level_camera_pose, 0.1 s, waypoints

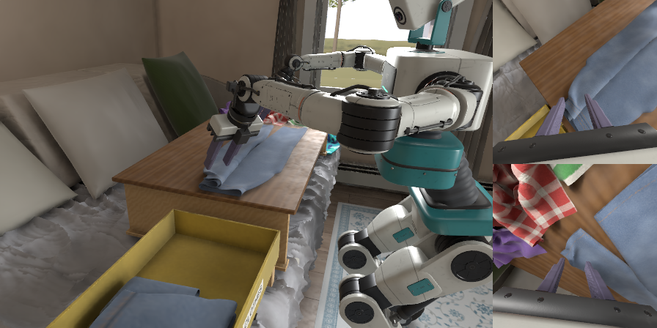R 57 375 1403, -52 84 -12, 29 4 -96, 50. L -71 361 868, -35 85 40, 80 5 59, 50. Base. Camera 1184, 1 39 92, 100 -2 0
R514594601448584488529504404050 L482590467465585540580505559050 B500500500

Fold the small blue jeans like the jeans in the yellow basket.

R515591601 L482587467465585540580505559050
